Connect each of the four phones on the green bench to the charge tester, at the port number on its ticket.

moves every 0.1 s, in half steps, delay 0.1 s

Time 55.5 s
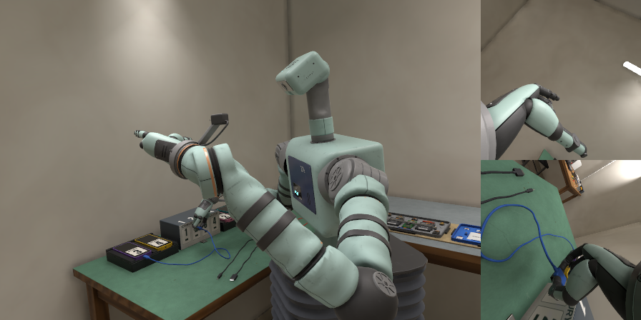C510 R456618583471594518447500415006t515526590i516551592m505538553e541602614 L461514431488495599597521513060t513511603i513411604m505463563e542570374

R559528545501522498500e580508474
R525532538
R498530530t502514493i502486492
R490520520500500500500t501510495i501490494m500500499
R493510510t501507497i500493496
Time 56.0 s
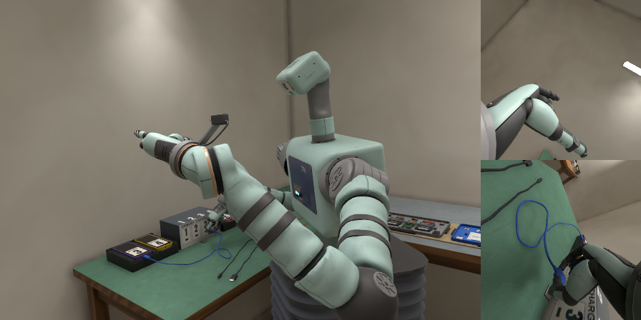C510 R465625594474594522436500423006t515526590i516551592m505538553e559604608 L461514430488495599597521513060t513511603i513411604m505463563e542570374

R499502504
R502498501
Rm500500501
hold
hold
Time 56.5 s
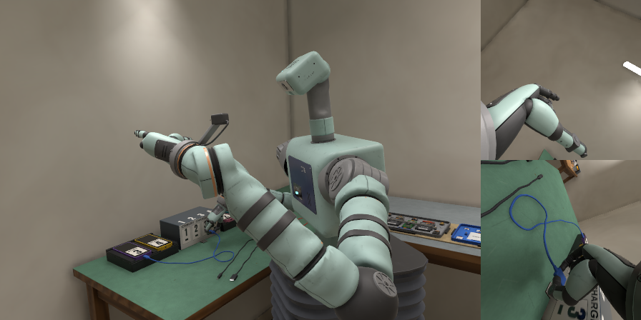C510 R465626595474594522436500423006t515526590i515551592m505538552e558605608 L461514430488495599597521513060t513511603i513411604m505463563e542570374

hold
hold
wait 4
R501498498
hold
R503496500
